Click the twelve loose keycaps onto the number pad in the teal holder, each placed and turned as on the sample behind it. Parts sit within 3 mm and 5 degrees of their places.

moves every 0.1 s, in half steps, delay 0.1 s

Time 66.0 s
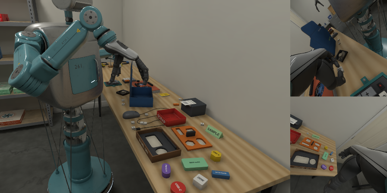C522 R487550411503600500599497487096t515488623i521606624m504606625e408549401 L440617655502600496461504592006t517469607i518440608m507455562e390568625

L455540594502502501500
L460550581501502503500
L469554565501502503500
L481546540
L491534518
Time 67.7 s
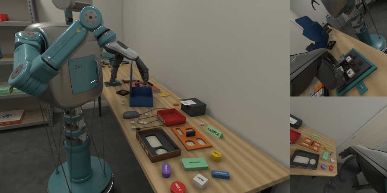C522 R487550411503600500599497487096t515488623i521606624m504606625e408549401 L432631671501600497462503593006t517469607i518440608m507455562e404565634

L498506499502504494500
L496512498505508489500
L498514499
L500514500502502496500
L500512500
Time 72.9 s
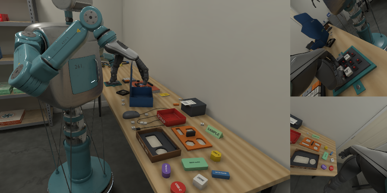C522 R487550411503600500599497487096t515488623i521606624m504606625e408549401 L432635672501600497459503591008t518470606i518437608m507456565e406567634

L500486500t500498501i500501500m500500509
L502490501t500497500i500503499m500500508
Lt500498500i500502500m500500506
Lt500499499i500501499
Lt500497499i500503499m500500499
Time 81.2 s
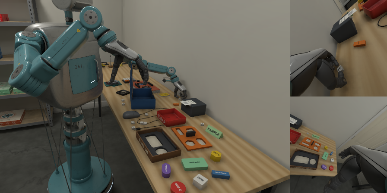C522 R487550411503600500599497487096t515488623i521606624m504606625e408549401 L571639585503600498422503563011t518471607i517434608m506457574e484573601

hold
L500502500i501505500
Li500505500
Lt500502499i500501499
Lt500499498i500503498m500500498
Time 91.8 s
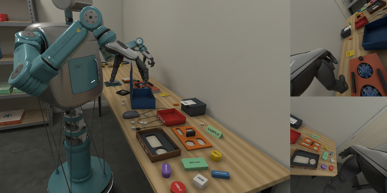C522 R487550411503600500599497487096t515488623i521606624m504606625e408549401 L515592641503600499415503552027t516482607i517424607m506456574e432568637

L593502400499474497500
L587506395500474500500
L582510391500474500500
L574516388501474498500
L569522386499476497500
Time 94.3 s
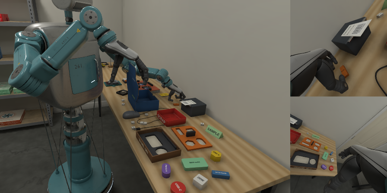C522 R487550411503600500599497487096t515488623i521606624m504606625e408549401 L559636560504600500400504494027t516482607i517424607m506456574e473585601

L500518500
L500510500
Lt500497500i500503500
L500502500t500495500i500505500
L500502500i500505500
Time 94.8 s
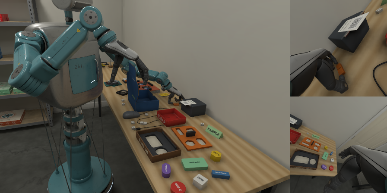C522 R487550411503600500599497487096t515488623i521606624m504606625e408549401 L559639560504600500400504494025t517481607i517426607m506456574e472585600

Li500505500
Lt500501500i500500501
Lt500501499i500502499m500500499
Lt500499499i501503499m500500497
hold
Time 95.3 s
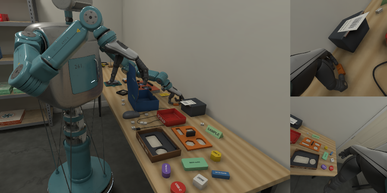C522 R487550411503600500599497487096t515488623i521606624m504606625e408549401 L559639560504600500400504494022t516479606i517429607m506456573e472585600

L500498500t500496499i500504499m500500497
L500494500t500496499i500505499m500500497
L499480502t500495499i501506498m500500497
L500460506i501507498m500500497
L498426521
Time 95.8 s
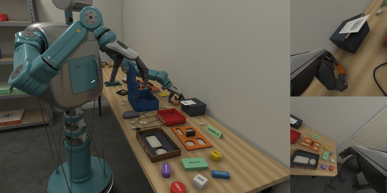C522 R487550411503600500599497487096t515488623i521606624m504606625e408549401 L559635561504600500400504494021t517479607i517429608m506456568e473584602

L494400536500502500500t500494498m500500497e508458555
L487394562500504500500
L481402583500506500500m500500497
L474416600499506502500
L468430608499506502500
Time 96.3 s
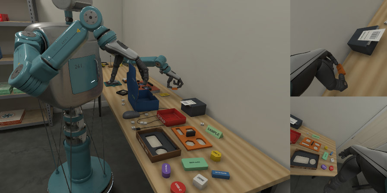C522 R487550411503600500599497487096t515488623i521606624m504606625e408549401 L555610579504600500400504498021t517479607i517429608m506456564e470570622

L464444608500506500500m500499499e446428584
L461454605502506501500e435458562
L458462608501506503500e425494540
L450470616499506502500
L441478623500504500500
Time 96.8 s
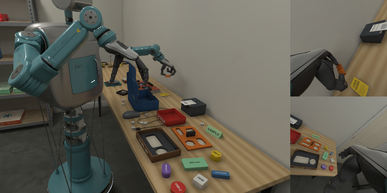C522 R487550411503600500599497487096t515488623i521606624m504606625e408549401 L544597607504600499400504504021t517479607i517429608m506455563e451562637

L436486623502504501500
L431494619502506501500
L426502617501506503500
L421512612501504503500
L421518608502504501500
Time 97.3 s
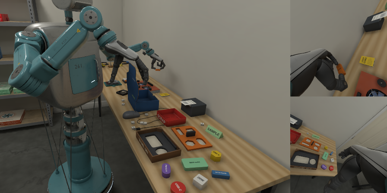C522 R487550411503600500599497487096t515488623i521606624m504606625e408549401 L525595638504600499401504509021t517479607i517429608m506455563e430568637

L419530603502504501500
L417542596499504502500
L427560576499504502500
L445572555502504501500
L467564532
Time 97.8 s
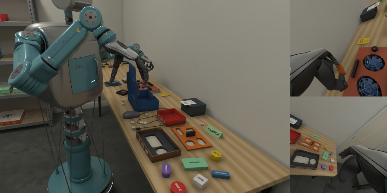C522 R487550411503600500599497487096t515488623i521606624m504606625e408549401 L505608660504600499401504513021t517479607i517429608m506455563e418572634

L486548514502502501500
L497526503
hold
hold
hold
B501499502
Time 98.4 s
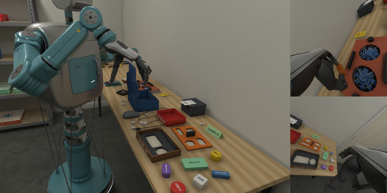C522 R487550411503600500599497487096t515488623i521606624m504606625e408549401 L503615662504600500401504514021t517479607i517429608m506455563e417574633

B502494511
L500500500 B505486525
B508478539
B510472551
B512467560
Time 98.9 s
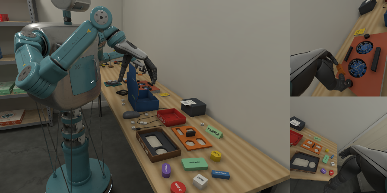C522 R498550414503600500600497498096t515488623i521606624m504606625e421549394 L486615665504600500400504503021t517479607i517429608m506455563e404574626

B514464566
B515462570
B516462570
B515464567
B513467562
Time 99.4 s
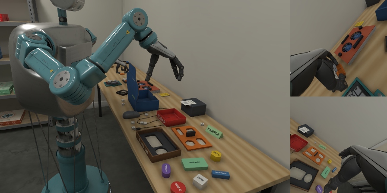C522 R525550426503600501596497527096t515488623i521606624m504606625e454549385 L441615662504600502404504474021t517479607i517429608m506455563e376574604

B511472553
B508478541
B505485528
B503492514
hold
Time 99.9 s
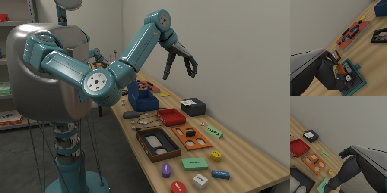C522 R535550433503600501592497538096t515488623i521606624m504606625e472549384 L423615658503600502407504463021t517479607i517429608m506455563e364574589

hold
hold
hold
hold
hold
hold
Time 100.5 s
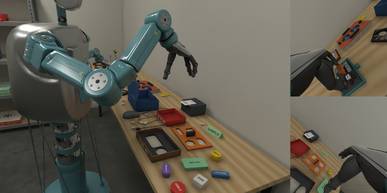C522 R535550433503600501592497538096t515488623i521606624m504606625e471549384 L424615658503600502407504463021t517479607i517429608m506455563e364574590

L500512500
L498528499
L498552499
L498570499
L500562500498500499500
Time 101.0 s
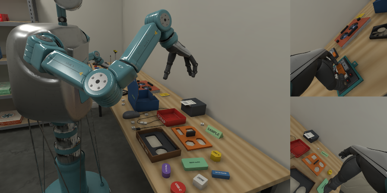C522 R535550433503600501592497538096t515488623i521606624m504606625e472549384 L423625658503600502407504463021t517479607i517429608m506455563e366577588

L500540500
L500518500
L500508500
hold
hold
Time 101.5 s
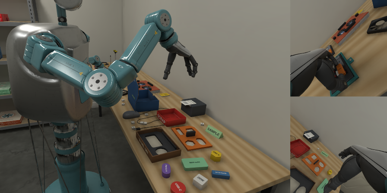C522 R535550433503600501592497538096t515488623i521606624m504606625e472549384 L423631658504600501407504463021t517479607i517429608m506455563e368579588

hold
hold
hold
L499498502
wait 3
L500508496498500499500
L500514494496500498500
L500516496
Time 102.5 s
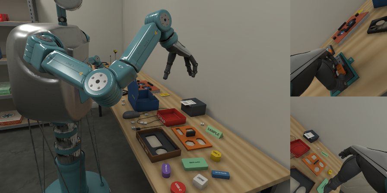C522 R535550433503600501592497538096t515488623i521606624m504606625e472549384 L423631658504600500407504463021t517479607i517429608m506455563e368579587

L501514498
L500510500
L500508500t500496499i501506498
L500506500t500499499i500502499
L500504500t500501500i500499500
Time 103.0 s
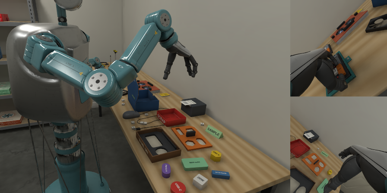C522 R535550433503600501592497538096t515488623i521606624m504606625e472549384 L423634657504600499407504463022t517479607i517429608m506455563e369580587

Lt500502500i500498500
L500500500t500503500i500497500
L500492500t499503500i499496500
L500486500t500496499i500503500m500501511
L499488502502500501500t501489499i501510500
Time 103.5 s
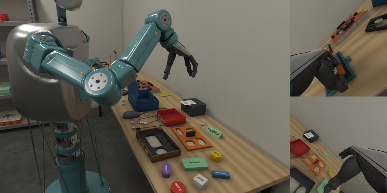C522 R535550433503600501592497538096t515488623i521606624m504606625e472549384 L423634657504600499407504463026t516482607i516426608m506455564e368580587

L498496504504500502500t501488500i501512500
L498500504t501491500i501505500
Lt500500501
Lt500504499i501502499m500500499
Lt500503500i500502500m500500501
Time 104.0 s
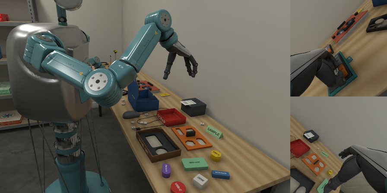C522 R535550433503600501592497538096t515488623i521606624m504606625e472549384 L423633658504600501407504463010t517472607i518436608m506456574e368580587

Lt501497500m500500501
Lt500496500
Lt500499500i500501500
Lt500499499i501503499m500500499
Lt500498500i500503500m501500500
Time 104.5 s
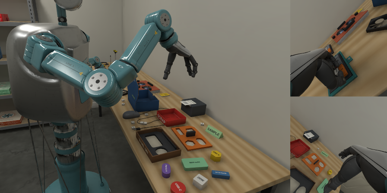C522 R535550433503600501592497538096t515488623i521606624m504606625e472549384 L423633658504600501407504463007t518470607i518438608m506457574e368580587

Lt500496500i500505500m500500501
L500502500t500496500i500504500m500500501
L500504500t500496500i501505500
L500504500t500497500i501505500
L500504500t500497500i501505500
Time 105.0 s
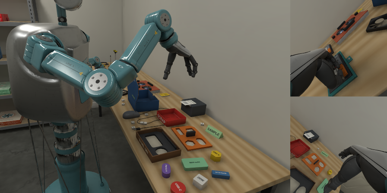C522 R535550433503600501592497538096t515488623i521606624m504606625e472549384 L423633658504600501407504463000t518465606i519445608m506457575e368580587

L500506500
L500510500t500497500i500502500
L501512498t500497500
L499516497t500496500
L498520499t500496500
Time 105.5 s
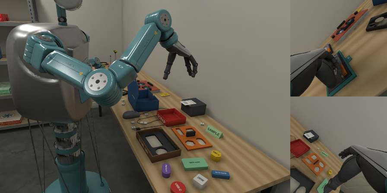C522 R535550432503600502592497538096t515488623i521606624m504606625e472549384 L423634658504600501407504463000t518461606i520449607m506457575e369580587

L498524499499500502500
L498526499t501500500i500501500m500500499
Lt501498499i501503499m500500497
Lt501496498i501505498
Lm500500497
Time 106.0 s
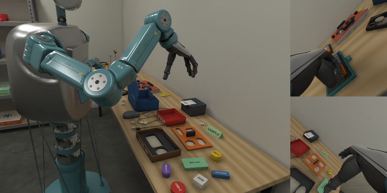C522 R535550432503600502592497538096t515488623i521606624m504606625e472549384 L424635658504600502407505463000t518460605i520449606m506456573e369580587

Lm500500497
L495520496m500500497
L495506496
L497486497m500500497
L503464499t500499500i499500500m500500499
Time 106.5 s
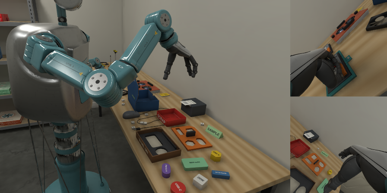C522 R535550433503600501592497538096t515488623i521606624m504606625e472549384 L423634658503600501407503463000t518460605i520450607m506456568e368580587

L512442503500496500500t500506501i499491501m500500504
L535420510500490500500t500511501i498485501m500500506
L562402513500486500500t500511502i498487501m500500505
L582400506500482500500m500500503
L596410492500478500500t500503500
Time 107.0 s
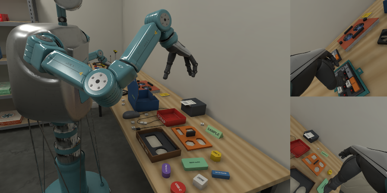C522 R535550433503600501592497538096t515488623i521606624m504606625e472549384 L435613660503600501411503454011t518471607i518435608m506457574e369574593

L605422476500476500500
L608432463500476500500
L608442447500476500500
L607450436501474498500
L602458425499472497500
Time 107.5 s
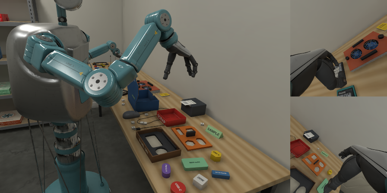C522 R535550433503600501592497538096t515488623i521606624m504606625e472549384 L464595649502600503424503435012t518472607i518434608m506457574e381570603

L599462418499472497500
L596466410498472499500
L588472407498472499500
L567480422499478497500e571440533
L547488439499484497500e551436528
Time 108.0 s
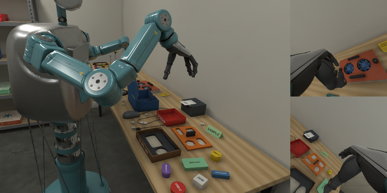C522 R535550433503600501592497538096t515488623i521606624m504606625e472549384 L487587626502600504442504419012t518472607i518434608m506457574e401559613

L539494447498488499500e551444519
L536494450498488499500
L536494445498486499500
L538494440497486501500
L541492437500486500500
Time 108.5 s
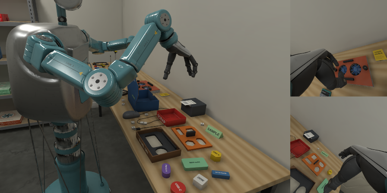C522 R535550433503600501592497538096t515488623i521606624m504606625e471549384 L497585612501600503453503412012t518472607i518434608m506457574e417555613

L540492434500488500500
L537494431500488500500e576528462
L535496430498488499500e570486477
L535496430498488499500e565444494
L533496429500488500500e564422496
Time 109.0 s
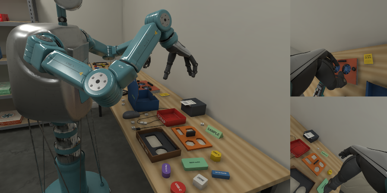C522 R535550433503600501592497538096t515488623i521606624m504606625e472549384 L507583594501600503464503407012t518472607i518434608m506457574e437556606

L531498426500488500500e567422484
L530498422500488500500e571430471
L531500409498488499500e577438454
L534502391498488499500e586444434
L534504376500492500500e587454415
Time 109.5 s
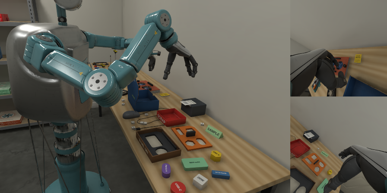C522 R535550433503600501592497538096t515488623i521606624m504606625e472549384 L516583570501600503475503403012t518472607i518434608m506457574e458538596

L528508369e578468405
L520514368e566478402
L514518367e558472396
L505524368e547464392
L496526368e537458383
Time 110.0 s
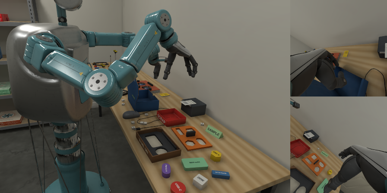C522 R535550433503600501592497538096t515488623i521606624m504606625e472549384 L521587535501600504476504403012t518472607i518434608m506457574e476529568

L485534373e528468380
L475544377e518502388
L465554386498498499500e509532400
L454566397e501560414
L445580412e492592436
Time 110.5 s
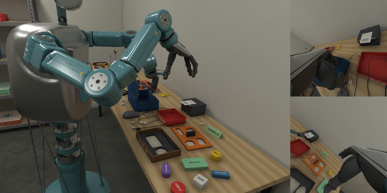C522 R535550433503600501592497538096t515488623i521606624m504606625e472549384 L514600503501600504477504403012t518472607i518434608m506457574e480532540

L441594428e479616450
L447600450e470620464
L460602471500498500500e466602473
L476586486e468578483
L489560495e476550490
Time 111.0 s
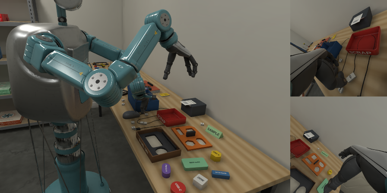C522 R535550433503600501592497538096t515488623i521606624m504606625e472549384 L502625491501600504478504402012t518472607i518434608m506457574e473560529

L496534498
L498514499
L500504500
hold
hold
hold
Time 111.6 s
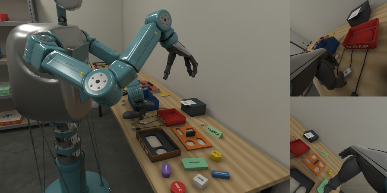C522 R535550433503600501592497538096t515488623i521606624m504606625e472549384 L501630491501600504478504402012t518472607i518434608m506457574e471563528

L503514499
L503530497e485524489
L502536496e483528489
L501534498e487520490
L500526500e490514494
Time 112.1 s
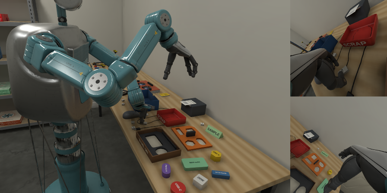C522 R535550433503600501592497538096t515488623i521606624m504606625e472549384 L502637490501600504478504402012t518472607i518434608m506457574e468567526

L500516500e491514496
L500508500e492512499
L500504500t500497500i500503500e494510500
L500502500t500495500i501505500
L500504500i501505500
